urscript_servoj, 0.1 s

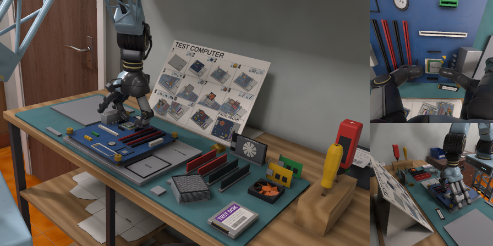R joints -17 32 20 106 -15 44 -57, 598 343 52, 0 1 -100, -21 98 1, 34, tips 0 -31 158, 30 124 157, 0 27 157, -30 125 157. Torso joints 464. Base. Camera 79 -598 514, 57 73 -39, 80 -59 8
servoj([-0.2905, 0.5533, 0.3548, 1.8567, -0.2557, 0.7703, -1.0024])
rq_move(198)
set_thumb([0.000, -0.031, 0.158])
set_index([0.030, 0.124, 0.157])
set_middle([0.000, 0.027, 0.157])
set_ring([-0.030, 0.125, 0.157])
set_torso([0.464])
set_base([0.000, 0.000, 0.0000])

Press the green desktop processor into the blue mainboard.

servoj([-0.3135, 0.5589, 0.3479, 1.8483, -0.2677, 0.7791, -0.9817])
rq_move(176)
set_thumb([0.000, -0.027, 0.158])
set_middle([0.000, 0.039, 0.161])
set_ring([-0.030, 0.124, 0.157])
set_base([0.000, 0.000, 0.0001])
